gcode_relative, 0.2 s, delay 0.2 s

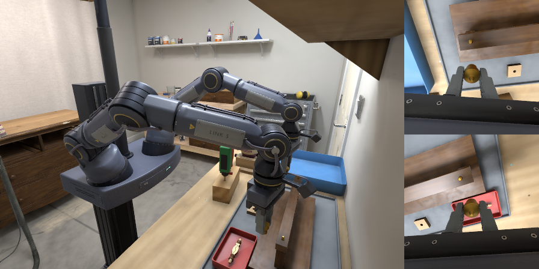R 648 -152 148, 0 0 -100, -22 -98 0, 25. L 650 177 147, 0 0 -100, -22 -97 0, 25. Base. Camera 722 -597 542, -46 82 -33, 88 48 -1

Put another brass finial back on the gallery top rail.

T1 G91 G1 X18.0 Y2.2 Z2.7 A-0.3 B-0.1 C-1.5 S16.5
T2 G91 G1 X18.2 Y-0.8 Z3.1 A0.1 B0.1 C-1.4 S16.5
